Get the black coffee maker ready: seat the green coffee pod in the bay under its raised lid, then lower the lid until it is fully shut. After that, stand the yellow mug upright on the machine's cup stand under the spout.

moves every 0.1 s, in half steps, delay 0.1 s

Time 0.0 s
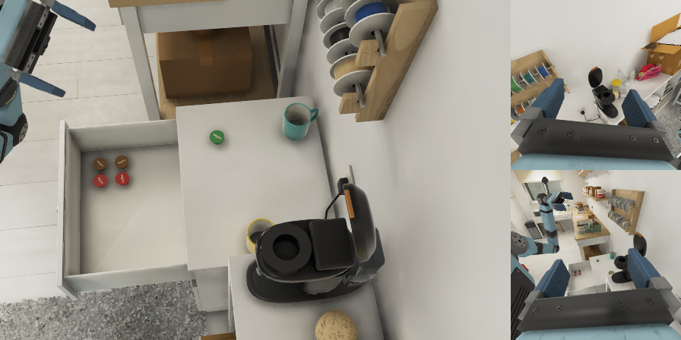C565 R466673243511507599599488490094e470757150 L441668373590507457458542419094e377762399

hold
R500504500 L500504500
R500516500e500516500 L500516500e500516500
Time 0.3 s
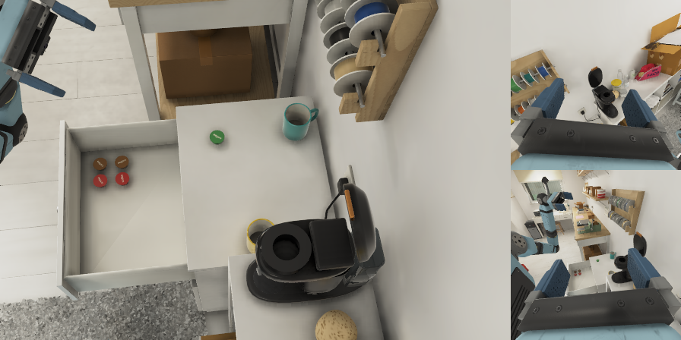C565 R466673243511507599599488490094e469758150 L441668373590507457458542419094e377762398

R500530500e501530502 L500530500e500530503
R501542502e500542500 L501542502e500542500
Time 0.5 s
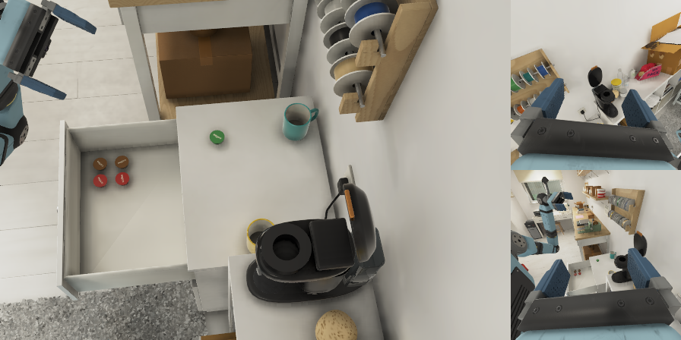C565 R466678243511507599599488490094e469761150 L441673373590507457458542419094e376766398

R501550502e492550496 L501552502e499552493
R500550500e492550496 L500550500e499552493
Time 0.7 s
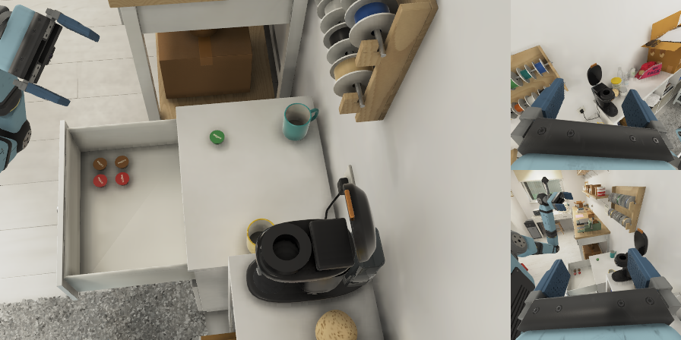C565 R467682243511507599599488490094e469767150 L441678373590507457458542419094e376772397

R499542498e499542498 L499540498e500542500
R500540500e500540500 L499540498e500540500
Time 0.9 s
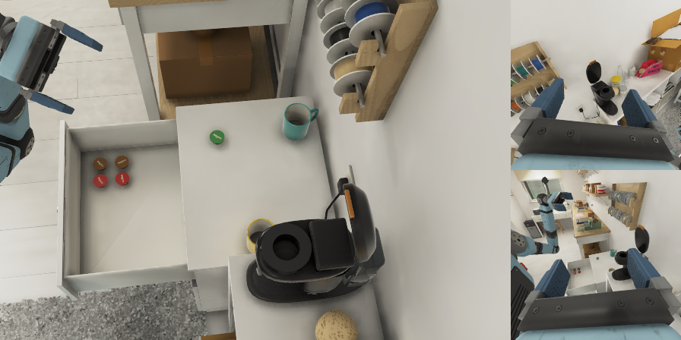C565 R466688243511507599599488490094e468772149 L441683373590507457459542419094e376777397

R500538500e501538502 L500540500e500538500
R500538500e501538502 L501538502e500536503
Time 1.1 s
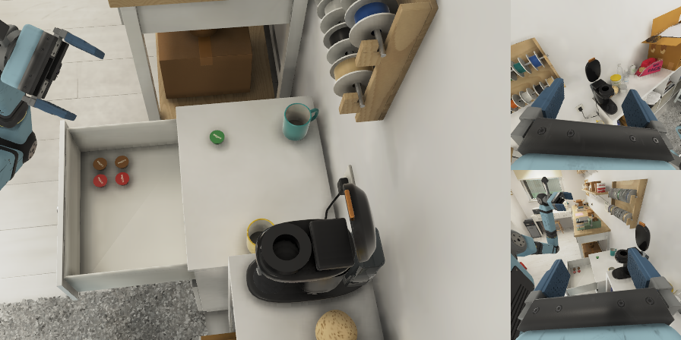C565 R466693243511507599599488490094e468776149 L441688373590507457459542419094e376781397

R500540500e500540500 L500538500e500538503
R500538500e503538500 L500538500e501538502
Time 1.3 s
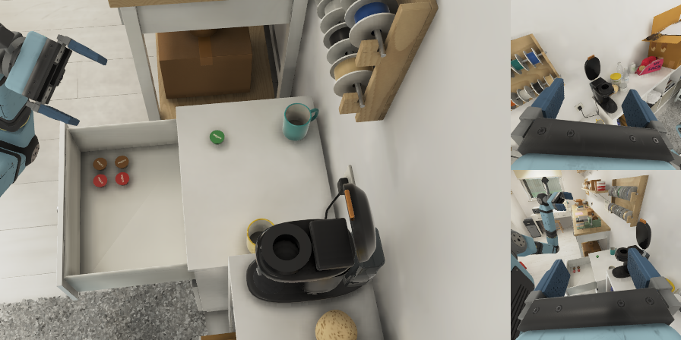C565 R466696243511507599599488490094e468781149 L441691373590507457458542419094e376785397

R500530500e508530504 L500530500e502530509
R500516500e509518505 L500516500e500516510
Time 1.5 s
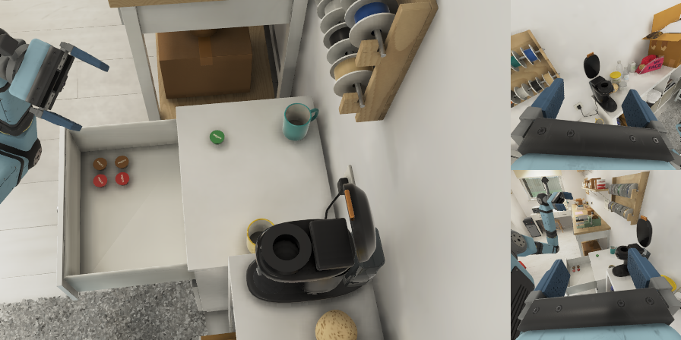C565 R466700243511507599599488490094e469784150 L441695373590507457458542419094e377789398

L500504500
hold
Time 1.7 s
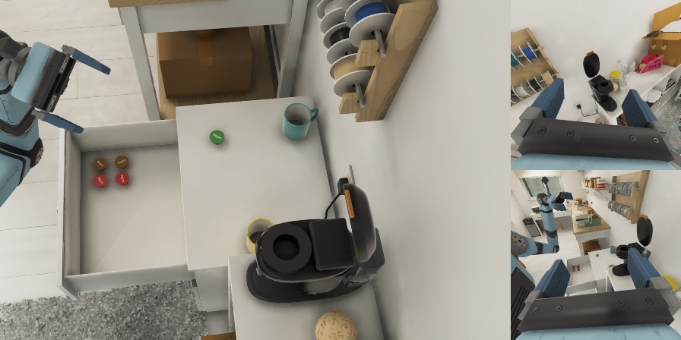C565 R467700243511507599599488490094e470785150 L441695373590507457458542419094e377789399

hold
hold
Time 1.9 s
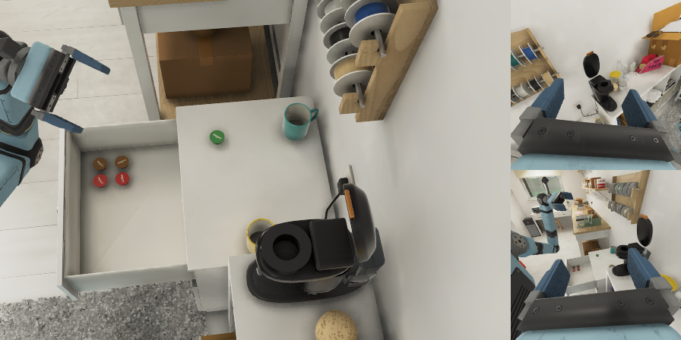C565 R466700243511507599599488490094e470785150 L441695373590507457458542419094e377789399

L501504502
L505512509498496501500
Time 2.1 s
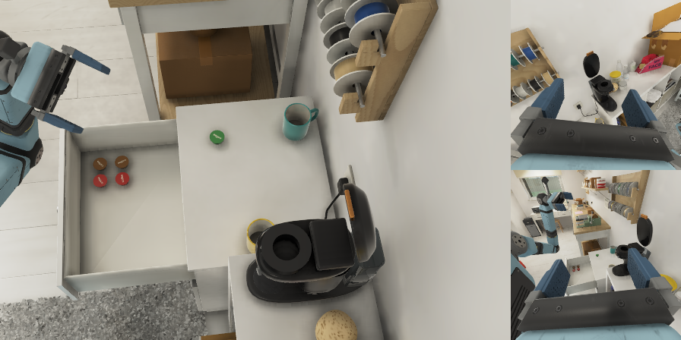C565 R466700243511507599599488490094e470785150 L441696373590507457458542419094e376790398

L509522521497492502500
L518542539494486505500
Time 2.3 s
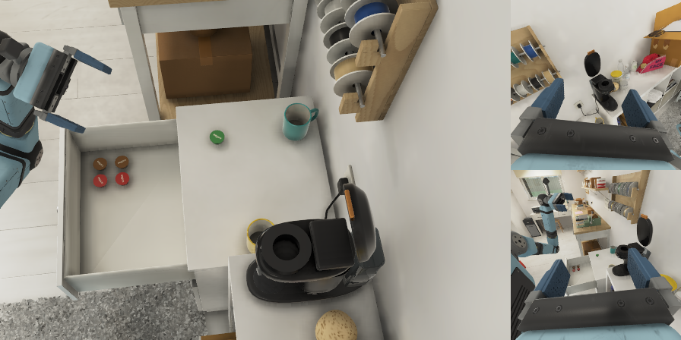C565 R466700243511507599599488490094e470785150 L442698375591507460460540417094e376792397

L528560554493480508496
L533572564492476509500
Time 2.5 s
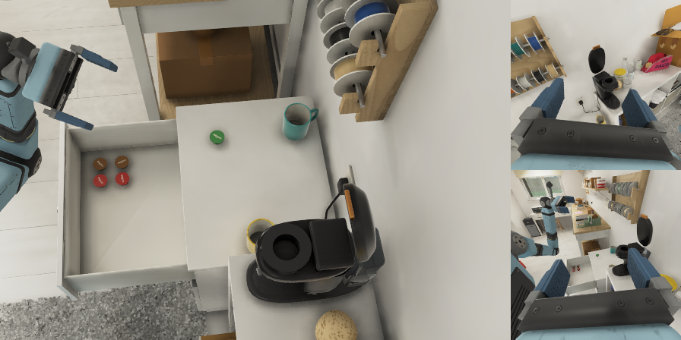C565 R466700243511507599599488490094e470785150 L445704381594509467466537414090e374796393

L532580566490474510500
L532584566490472510500
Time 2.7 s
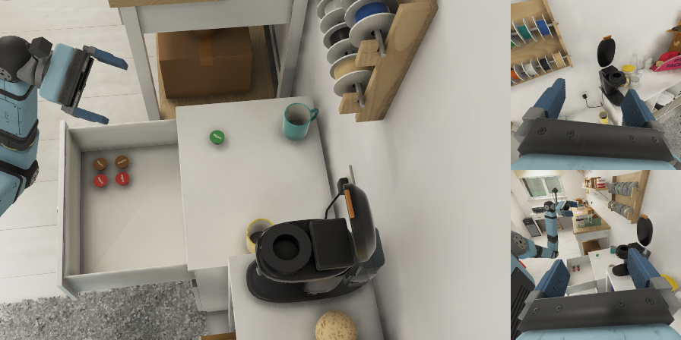C565 R466700243511507599599488490094e470785150 L448713389596511475473532409090e371802388

L533586564492472509497
L531588562492474509500
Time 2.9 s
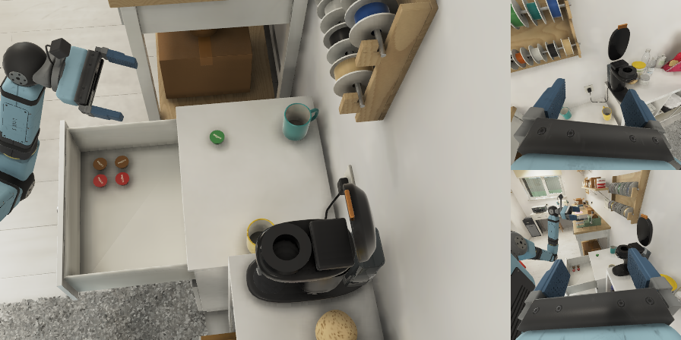C565 R466700243511507599599488490094e470785150 L452723396598514485482529406087e368806383

L530588560490474510500
L529590559489474509500
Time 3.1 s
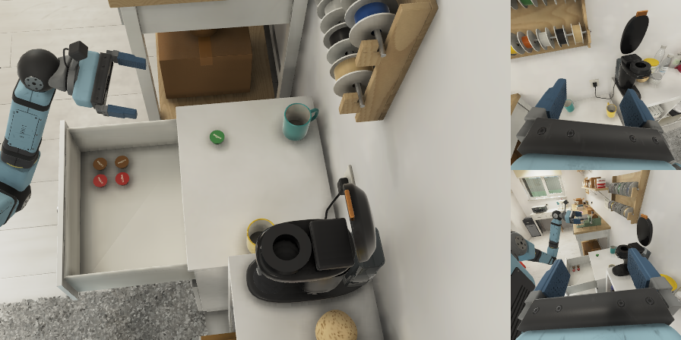C565 R466700243511507599599488490094e470785150 L455733403598517494490524404087e366810378

L526592556491474507496
L527594553492474509500e494530454
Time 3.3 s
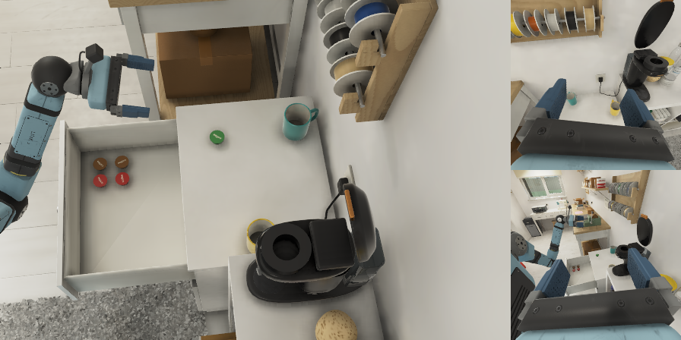C565 R466700243511507599599488490094e470785150 L459745411598521505501520402083e364814373

L525594551492474509500e501528456
L524596550492474509500e502524458
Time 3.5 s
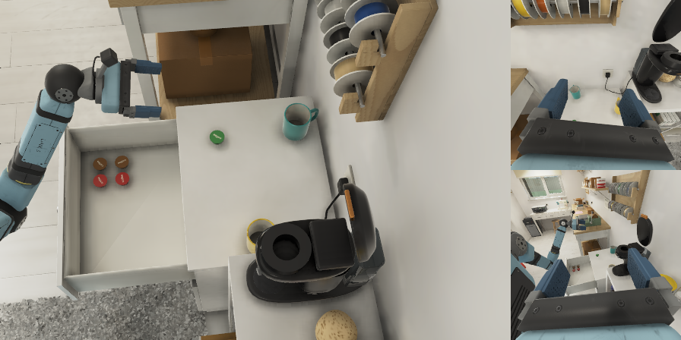C565 R466700243511507599599488490094e470785150 L462756416596524514510517402083e364817368

L523596548492476509497e503522459
L523598545492480509500
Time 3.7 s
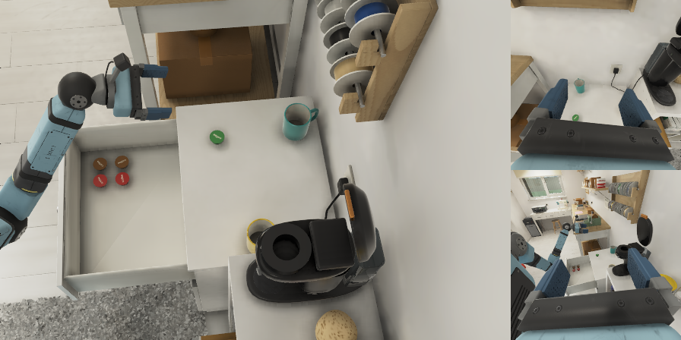C565 R466700243511507599599488490094e470785150 L464767422594528521518514403080e364819363

L524598543491482507500
L522598541491484507500
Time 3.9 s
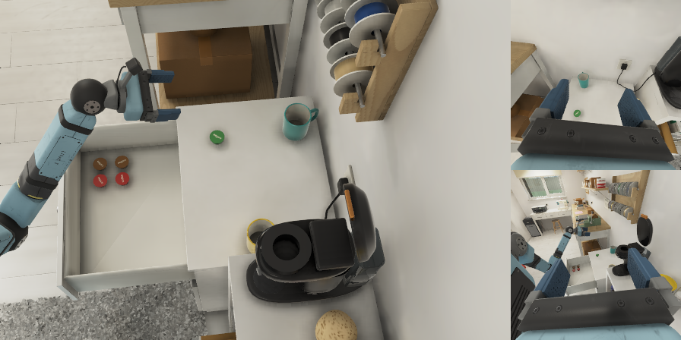C565 R466700243511507599599488490094e470785150 L467778426591532526524511403080e365821359

L521600539492486509497
L519600536492486509500e518512471
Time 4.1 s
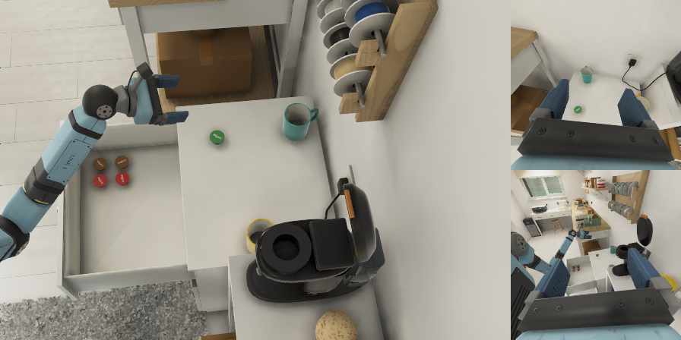C565 R466700243511507599599488490094e470785150 L469789431589536530528509405077e366822357

L517600535492484509500
L519602533493484508500
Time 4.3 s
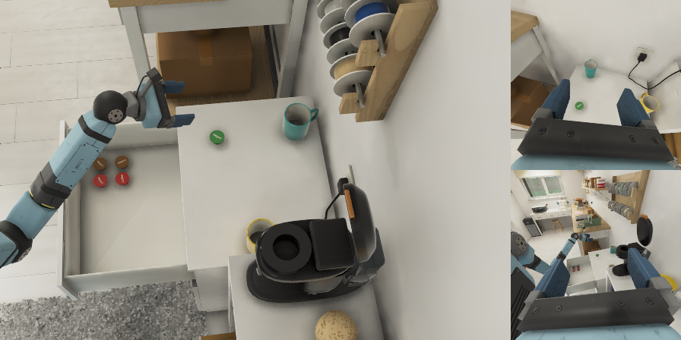C565 R466700243511507599599488490094e470785150 L471801435585539534534507406077e368824353

L521602532492486506497
L518602532491486507500
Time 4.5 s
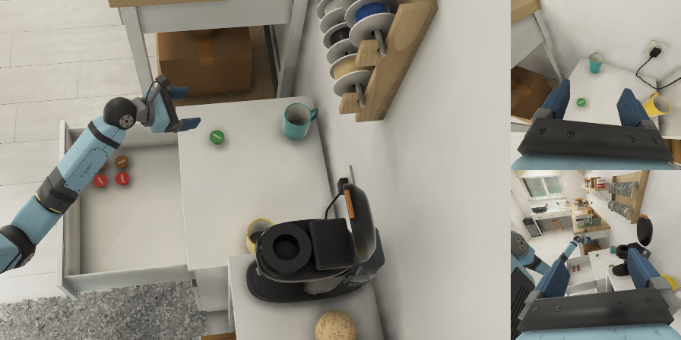C565 R466700243511507599599488490094e470785150 L473809437583542536537506407074e370824352

L515602529492484509500e531506481
L517602528493484508500e535506480
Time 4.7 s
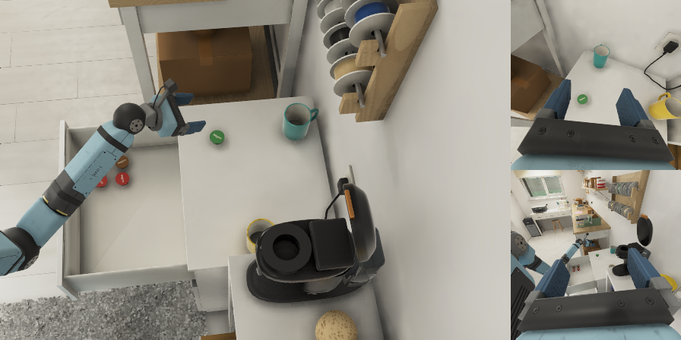C565 R466700243511507599599488490094e470785150 L475824441579546540544504410074e373825350

L516604526492486506500e536502487
L514604524492486506500e535500493
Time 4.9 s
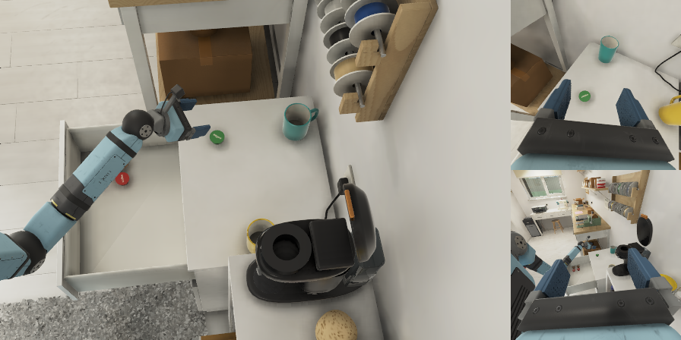C565 R466700243511507599599488490094e470785150 L476836444576550543548502412074e377825348

L514602524493486508496e536498497
L513596523493488508500e538496500
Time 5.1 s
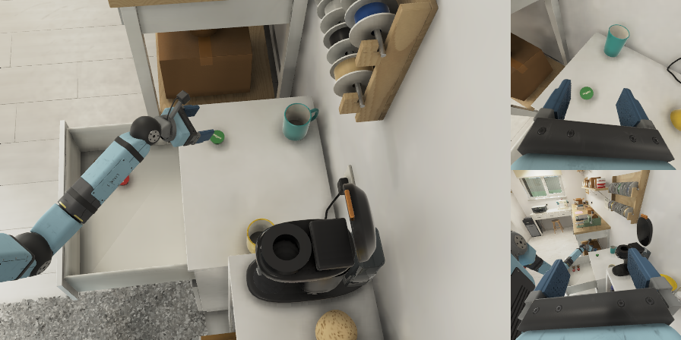C565 R466700243511507599599488490094e470785150 L478844446573552545551501414074e381825348

L511586520494488505500
L508564514495490504500
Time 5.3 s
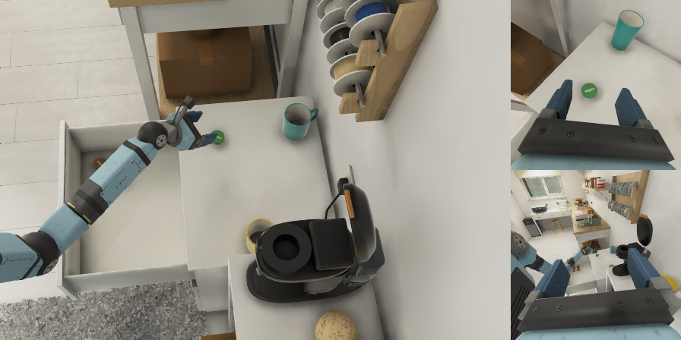C565 R466700243511507599599488490094e470785150 L479856449569555547556500417070e385825348

L505538509
L501516504498498501500
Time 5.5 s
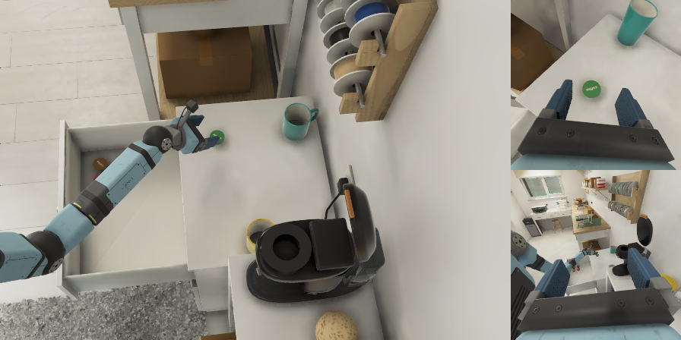C565 R466700243511507599599488490094e470785150 L479859450568556547557500418070e387824349

hold
hold
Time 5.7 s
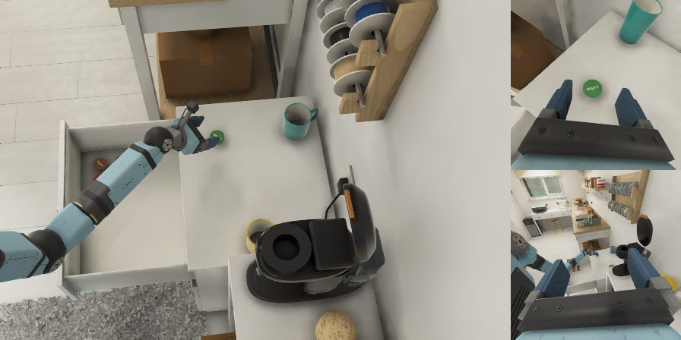C565 R466700243511507599599488490094e470785150 L479860450568556547557500418070e387824349

L507510505
L513522510500500500494
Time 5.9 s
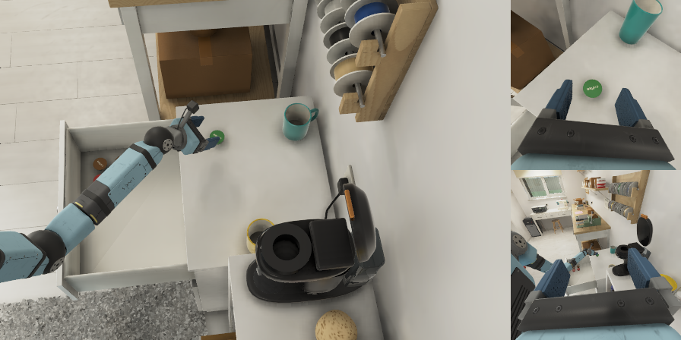C565 R466700243511507599599488490094e470785150 L480861450568556547557500418070e388824350

L522536518
L529550520500500500491
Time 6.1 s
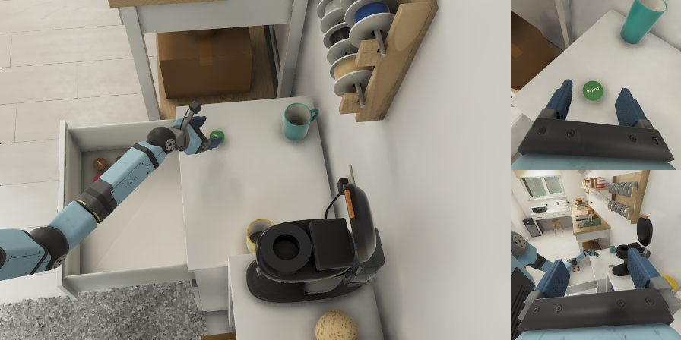C565 R466700243511507599599488490094e470785150 L483866453568556547557500418070e390822353

L525546519
L518536513
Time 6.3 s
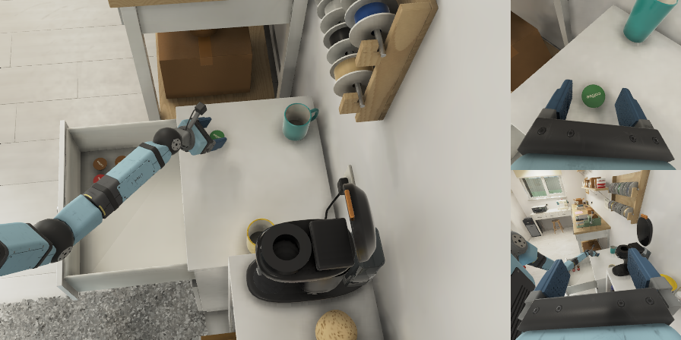C565 R466700243511507599599488490094e470785150 L485870454568556547557500418069e393820357

L513526510500500500489
L508520507
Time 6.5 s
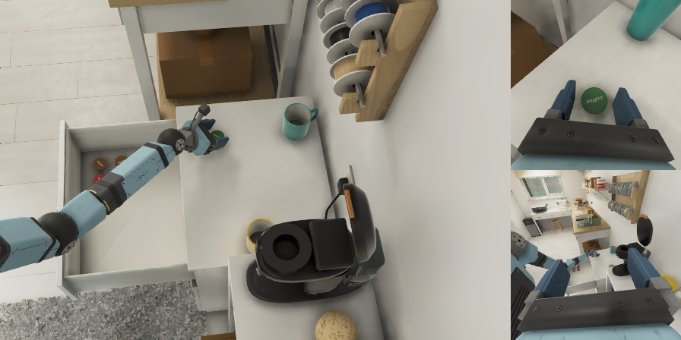C565 R466700243511507599599488490094e470785150 L487874456568556547557500418058e395818359

L504510505
hold
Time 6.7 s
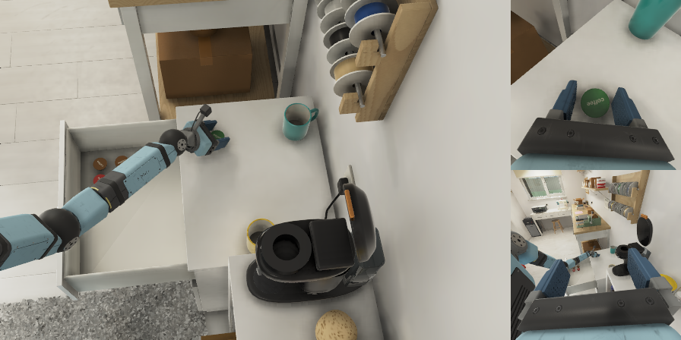C565 R466700243511507599599488490094e470785150 L487874456568556547557500418058e396817361

hold
L499500498500500500460
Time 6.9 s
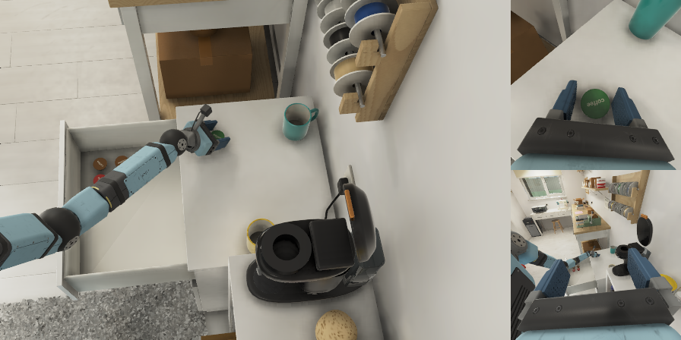C565 R466700243511507599599488490094e470785150 L487874456568556547557500418048e396817361

L499500498500500500460
L500502500500500500490
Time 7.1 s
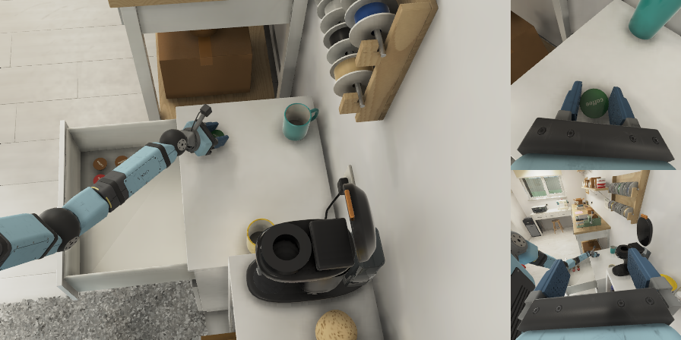C565 R466700243511507599599488490094e470785150 L487874456568556547557500418043e396817360

L500502500500500500490
L500502500501500502490
hold
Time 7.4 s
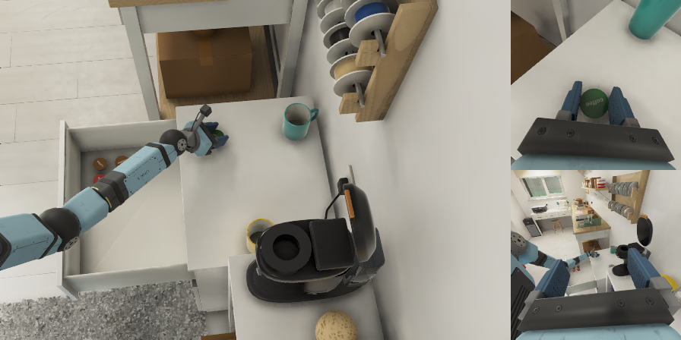C565 R466700243511507599599488490094e470785150 L487874456568556548557500418043e396817360

hold
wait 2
L499490498
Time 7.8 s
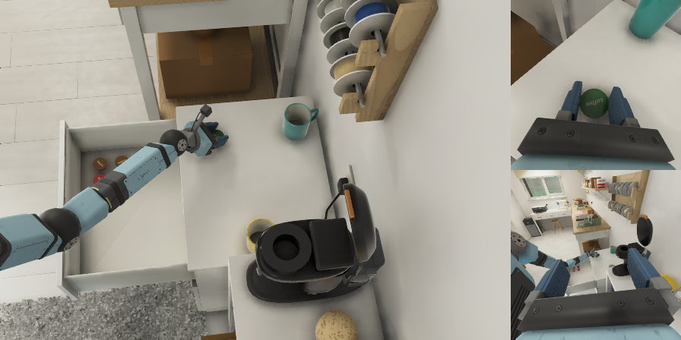C565 R466700243511507599599488490094e470785150 L487874456568556548557500418043e396817360

L498474497
L495446494
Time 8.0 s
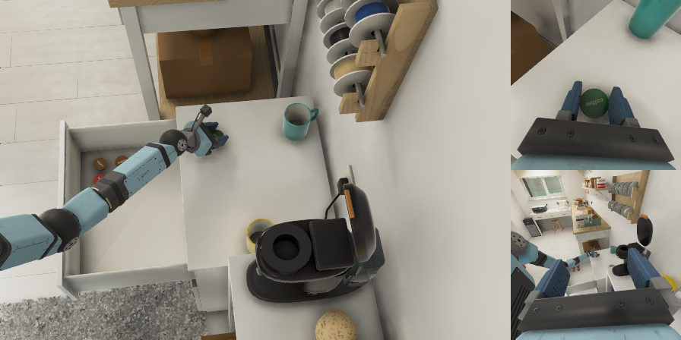C565 R466700243511507599599488490094e470785150 L487873456568556547557501418043e395818359

L488424489499502498500e484518470
L483412482499510498500
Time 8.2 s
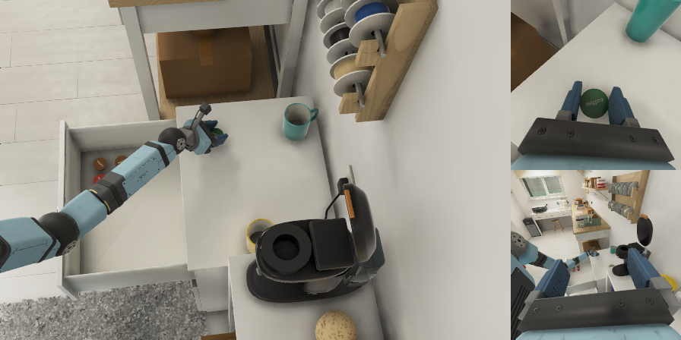C565 R466700243511507599599488490094e470785150 L486863454568556547557500418043e393820355

L483406478500518500500
L480404472500522500500
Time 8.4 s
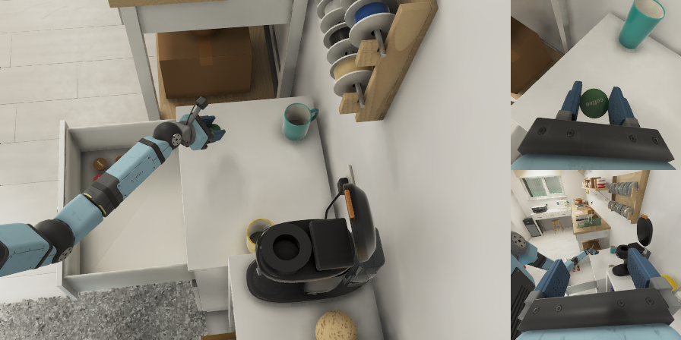C565 R466700243511507599599488490094e470785150 L484856452570556544553500415043e388822354

L481404469500524500500e450502511
L481404469500526500500e456498515
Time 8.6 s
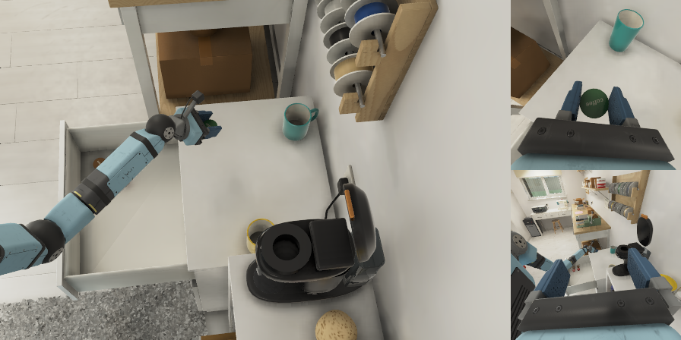C565 R466700243511507599599488490094e470785150 L481842448574556536544500410043e382822355

L481404469500524500500e458496521
L483406465499524498500e462494523
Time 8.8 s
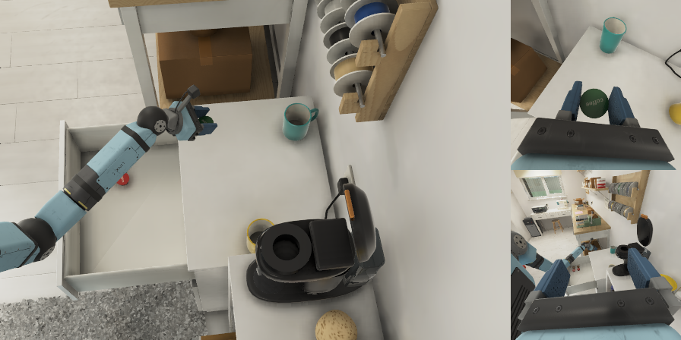C565 R466700243511507599599488490094e470785150 L479832445577557530536501407043e377822357

L486406460499524498500e467492523
L491410451500524500500e475492520
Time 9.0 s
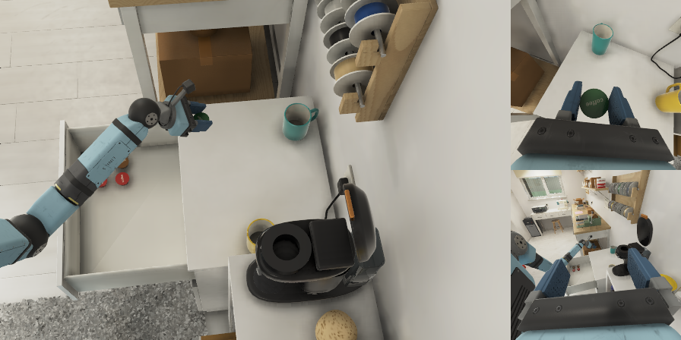C565 R466700243511507599599488490094e470785150 L478824441579556524529500404043e374821360

L498414443500522500500
L507420435499520498500
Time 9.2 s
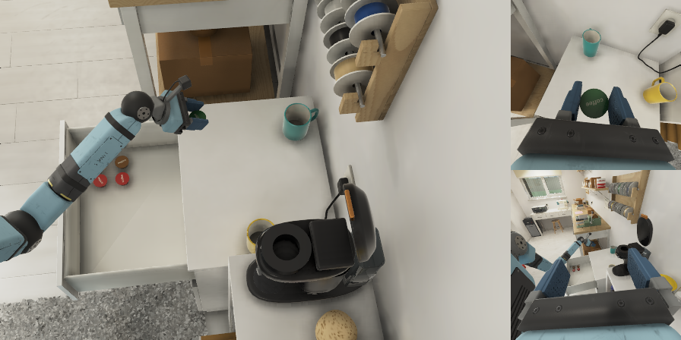C565 R466700243511507599599488490094e470785150 L477812434581556516520500402043e372820361

L512426429499520498500
L517430425500520500500e506496508
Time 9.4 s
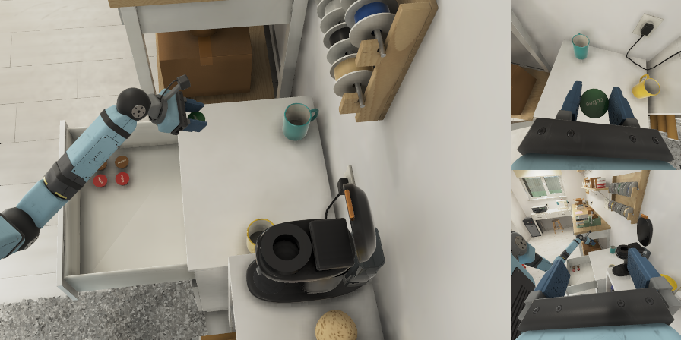C565 R466700243511507599599488490094e470785150 L478806428582556512514500401043e371820362

L520432423500518500500e514496504
L522436421500514500500e518498503
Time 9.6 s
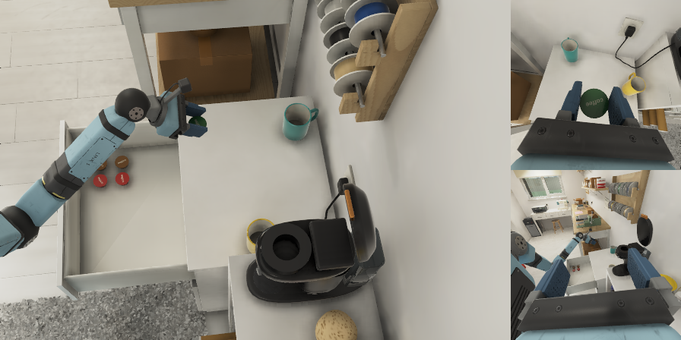C565 R466700243511507599599488490094e470785150 L480796418582556505506500400043e372820363

L525440419500514500500e521498504
L526442418499512498500e525498503
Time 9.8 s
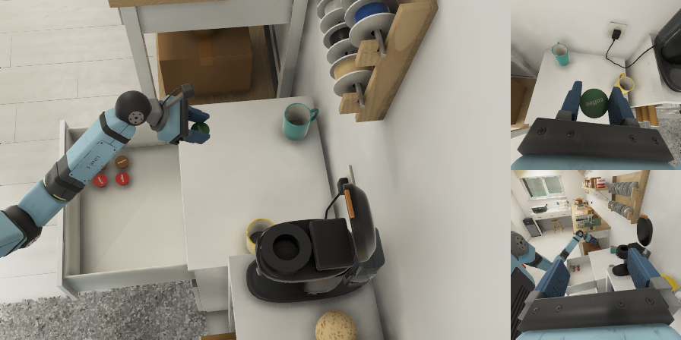C565 R466700243511507599599488490094e470785150 L483789409582557501501501400043e375819363

L528444416499512498500e531496501
L530448415500512500500e536496500
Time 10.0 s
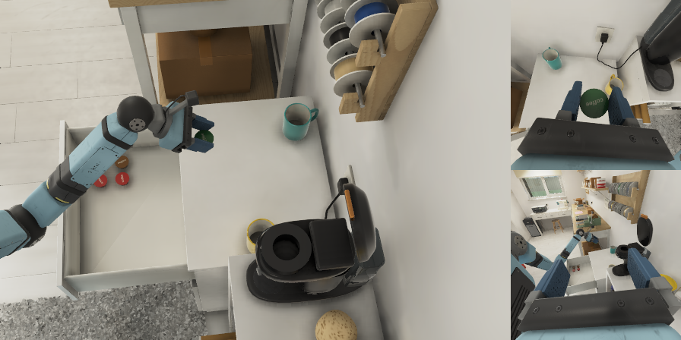C565 R466700243511507599599488490094e470785150 L486783399583556498497500400043e378819363

L531450414500510500500e541496500
L531452414500508500500e544496498
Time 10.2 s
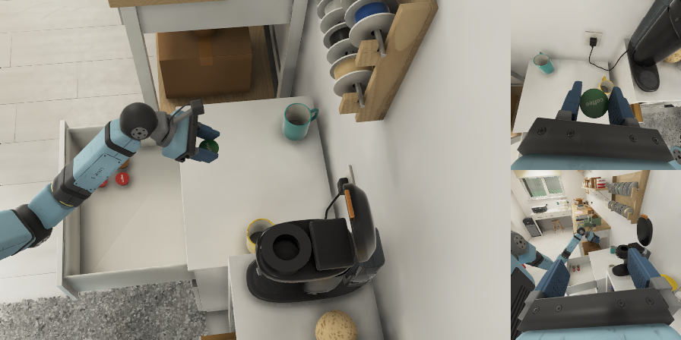C565 R466700243511507599599488490094e470785150 L488779392583556496494501400043e382819363

L531452414499510498500e549494497
L531454414499510498500e552492495
